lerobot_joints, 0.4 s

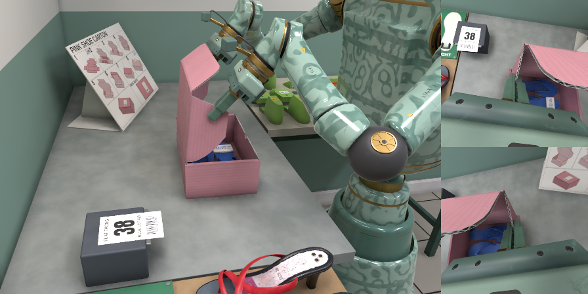R joints 55 35 -44 123 75 -122 91, 534 -171 220, 64 5 -76, 10 -100 1, 2. L joints 62 25 -53 118 72 -124 97, 540 98 219, 64 -8 -76, -13 -99 -1, 2. Torso joints 322. Base. Camera 681 825 534, -19 -86 -47, -98 20 3
{"right_j1.pos": 55.4, "right_j2.pos": 35.1, "right_j3.pos": -43.9, "right_j4.pos": 123.1, "right_j5.pos": 74.9, "right_j6.pos": -122.2, "right_j7.pos": 91.5, "right_grip.pos": 2, "left_j1.pos": 61.6, "left_j2.pos": 25.4, "left_j3.pos": -53.0, "left_j4.pos": 117.5, "left_j5.pos": 72.4, "left_j6.pos": -123.8, "left_j7.pos": 97.1, "left_grip.pos": 2, "t1.pos": 321.8, "forward.pos": 0.0, "left.pos": 0.0, "turn_left.pos": 0.0}

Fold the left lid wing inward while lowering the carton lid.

{"right_j1.pos": 45.3, "right_j2.pos": 37.5, "right_j3.pos": -62.3, "right_j4.pos": 133.9, "right_j5.pos": 31.1, "right_j6.pos": -116.6, "right_j7.pos": 112.5, "right_grip.pos": 0, "left_j1.pos": 53.3, "left_j2.pos": 26.2, "left_j3.pos": -71.7, "left_j4.pos": 126.9, "left_j5.pos": 34.1, "left_j6.pos": -123.5, "left_j7.pos": 119.7, "left_grip.pos": 0, "t1.pos": 321.9, "forward.pos": 0.1, "left.pos": 0.0, "turn_left.pos": 0.0}
